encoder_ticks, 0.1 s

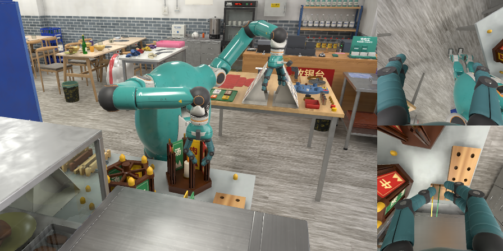R joints 94 75 -70 100 102 -91 4, 476 -277 229, 0 2 -100, 74 67 2, 15, tips 0 -17 145, 12 16 147, -12 15 146. L joints 6 136 21 109 -43 86 -60, 340 328 370, 0 0 -100, 0 -100 0, 126, tips 0 75 145, 12 -74 147, -12 -74 147. Torso joints 473. Base. Camera 1156 -902 756, -70 59 -39, 64 76 0
3114,2900,1248,3181,3204,1009,2094,15,0,-17,145,12,16,147,-12,15,146,2116,3597,2286,3286,1560,3025,1362,126,0,75,145,12,-74,147,-12,-74,147,473,0,0,2048

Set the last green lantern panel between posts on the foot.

3091,2892,1242,3077,3181,1009,2019,15,0,-17,145,12,16,147,-12,15,146,2116,3597,2286,3286,1560,3025,1362,126,0,75,145,12,-74,147,-12,-74,147,473,0,0,2048
